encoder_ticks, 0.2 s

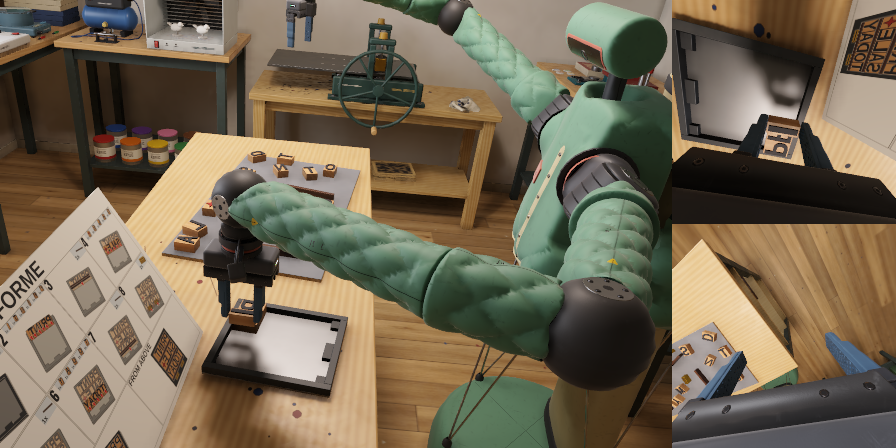R joints 123 52 -110 75 -72 101 -146, 857 -499 300, 0 0 -100, -22 -98 0, 110. L joints 120 75 -119 105 97 -88 119, 695 550 63, 0 0 -100, 100 1 0, 44. Torso joints 527. Base. Camera 456 1272 652, 11 -87 -48, -98 -17 8
3450,2637,796,2902,1224,3201,391,110,3415,2897,694,3247,3154,1047,3406,44,527,0,0,2048

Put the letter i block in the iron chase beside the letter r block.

3450,2637,796,2902,1224,3201,391,110,3409,2898,693,3247,3151,1052,3405,37,527,0,0,2048
